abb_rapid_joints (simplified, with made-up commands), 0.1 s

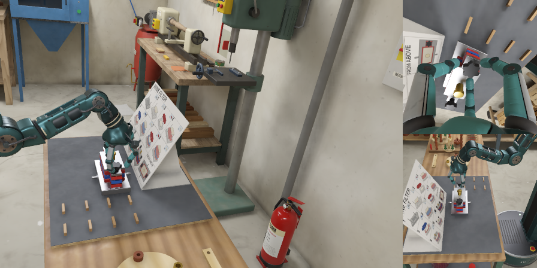R joints -11 18 96 -12 -77 -162, 535 65 123, 0 0 -100, -99 14 0, 47, tips 0 -32 153, 28 16 152, -27 16 152. Torso joints 736. Base. Camera 304 -897 757, 44 78 -44, 90 -42 14
MoveAbsJ [-11.0,18.3,96.2,-12.5,-76.7,-162.2], v10, fine, tool0;
g_MoveTo 47.3;
Set_thumb [0.0,-31.8,152.7];
Set_index [27.9,16.1,152.2];
Set_middle [-27.5,15.9,152.1];
Set_torso [736.1];
Set_base [0.0,0.0,0.0];

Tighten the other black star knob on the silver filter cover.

MoveAbsJ [-11.1,18.3,96.1,-12.6,-76.6,-162.0], v20, fine, tool0;
g_MoveTo 47.4;
Set_index [28.3,16.5,152.5];
Set_middle [-27.4,16.2,152.1];
